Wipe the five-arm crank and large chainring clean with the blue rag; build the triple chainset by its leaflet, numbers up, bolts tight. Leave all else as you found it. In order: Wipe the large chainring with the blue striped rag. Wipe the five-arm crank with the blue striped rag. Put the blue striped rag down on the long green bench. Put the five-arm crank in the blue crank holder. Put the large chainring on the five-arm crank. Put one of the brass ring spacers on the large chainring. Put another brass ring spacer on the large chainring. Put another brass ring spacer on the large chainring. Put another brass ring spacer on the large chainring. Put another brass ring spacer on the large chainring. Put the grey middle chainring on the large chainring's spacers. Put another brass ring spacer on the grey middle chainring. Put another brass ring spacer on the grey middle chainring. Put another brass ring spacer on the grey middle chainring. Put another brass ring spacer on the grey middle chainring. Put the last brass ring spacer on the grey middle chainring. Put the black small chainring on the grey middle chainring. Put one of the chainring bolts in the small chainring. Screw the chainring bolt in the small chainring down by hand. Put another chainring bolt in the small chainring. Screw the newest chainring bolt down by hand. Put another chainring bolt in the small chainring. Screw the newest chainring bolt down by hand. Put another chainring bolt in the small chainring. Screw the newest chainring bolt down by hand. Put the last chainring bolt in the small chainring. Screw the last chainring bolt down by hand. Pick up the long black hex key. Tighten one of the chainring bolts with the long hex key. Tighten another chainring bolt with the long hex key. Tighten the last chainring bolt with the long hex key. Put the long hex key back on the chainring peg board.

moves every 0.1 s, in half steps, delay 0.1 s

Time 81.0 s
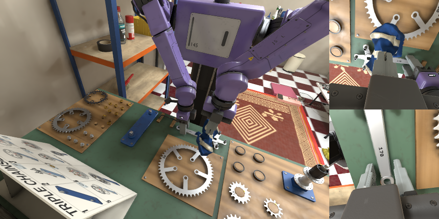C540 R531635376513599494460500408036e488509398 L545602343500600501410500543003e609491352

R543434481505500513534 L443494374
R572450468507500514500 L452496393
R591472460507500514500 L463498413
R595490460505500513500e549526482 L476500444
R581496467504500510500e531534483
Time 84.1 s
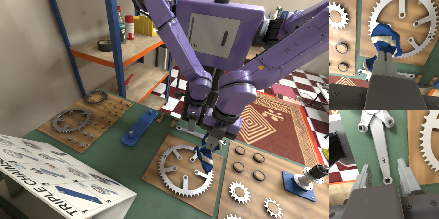C540 R537624372509599495460499408050e487507400 L544601331499600499410500543003e611495350

R482506507 L554538577
L532532548
hold
L507508505
hold
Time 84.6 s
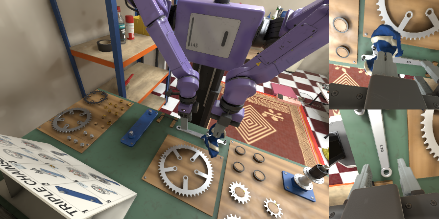C540 R532625375513599494460500408050e481506402 L554607346499600499410500543003e613490353

hold
hold
hold
R501522498
R500542500498502499500
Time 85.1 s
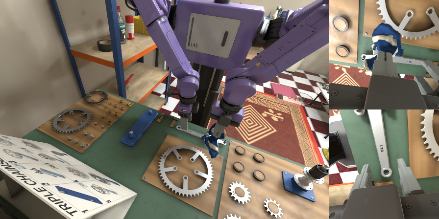C540 R532625375513599494460500408050e481506402 L554607347500600499410500543003e613490353

R500554500
R500548500e499524491
R501540498
R501532498 L504506500
L505528504
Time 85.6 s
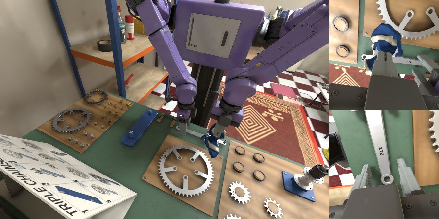C540 R532634375514599494459500409050e484511399 L554607347500600499410500543003e613490353

R503510499500500500460 L509554510
R502504496500500500460 L512574514e436526488
R502502496500500500460 L513578516e434530487
R502502496500500500479 L512576518
L513570521
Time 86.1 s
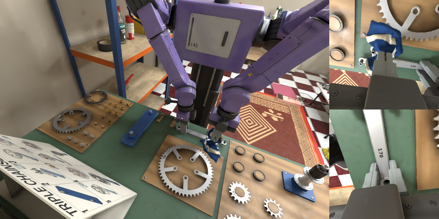C540 R532636375514599494459500409021e484513398 L556617349500600500410500543003e607494351

L511560520
L512548518
L509538515
L509528510
L506518507500502500500
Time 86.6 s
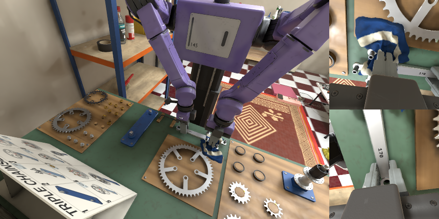C540 R532636375514599494459500409021e484513398 L558629353500600499409500542003e596499350

L504510502
hold
hold
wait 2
L508506501
L511506500
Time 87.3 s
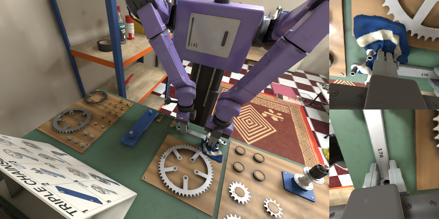C540 R532636375514599494459500409021e484513398 L558631354500600499410500543003e594500350

L507506490
L500506480
L498506480
hold
L507504505e484498506
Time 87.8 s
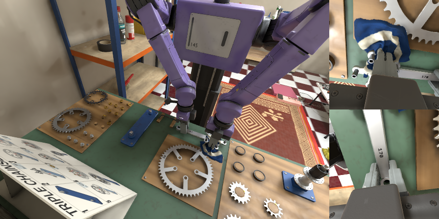C540 R532636375514599494459500409021e484513398 L558631352500600499410500543003e595501349

L512504518
L512504518
L509504508
L501504492
L496506479
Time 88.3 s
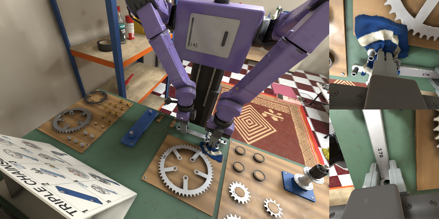C540 R532636375514599494460500408021e484513398 L559631354500600499410500543003e594500350

L496504479
L499504487
L507504505
L510504517
L512504518
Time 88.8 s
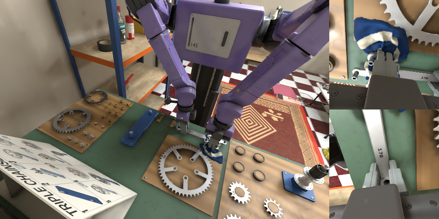C540 R532636375514599494460500409021e484513398 L558631352500600500410500543003e596501349

L507504509
L501504492
L495504481
L496504479
L498504488
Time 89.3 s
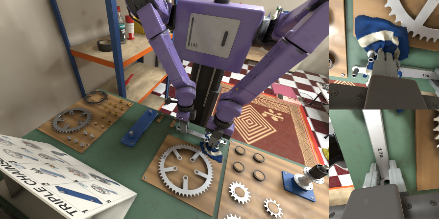C540 R532636375514599494460500408021e484513398 L558631353500600499410500543003e595500350

L507504505e484498506
L512504518
L512504518
L506504511
L496504505
